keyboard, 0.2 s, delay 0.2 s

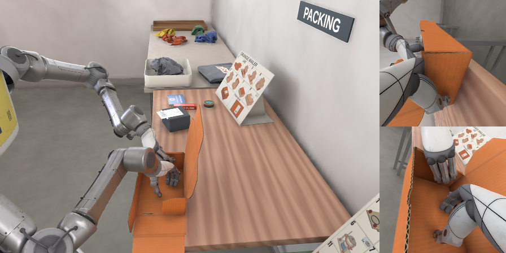R -88 738 812, 7 100 -2, 50 -2 86, 50, tips 14 20 133, 24 86 135, 7 87 135, -11 88 131. L -77 718 945, 76 65 1, -3 1 100, 13, tips 16 -36 132, 24 -65 134, 7 -65 135, -12 -65 132. Base. Camera 756, 0 51 86, 100 -1 0

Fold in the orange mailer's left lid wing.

R> z5 L> a8 r35 w6 k4 e1 j3 z18 thumb -1 5 1 index 0 -4 1 middle 0 -4 1 ring 0 -6 0
